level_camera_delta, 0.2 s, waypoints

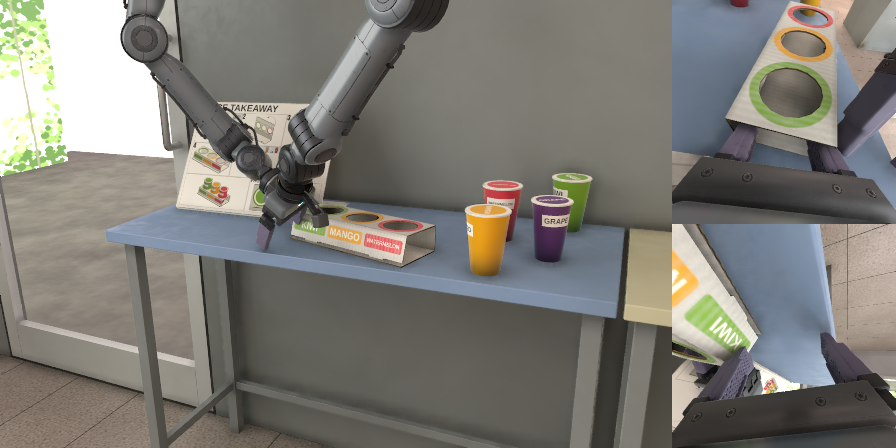R -126 375 1215, -28 78 56, -62 29 -73, 91. L -54 390 1294, 67 58 -46, -57 0 -82, 61. Base. Camera 411, -1 29 96, 100 3 0

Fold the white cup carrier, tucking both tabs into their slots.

R513499514499501501502 L487515488503500505503 B500500500
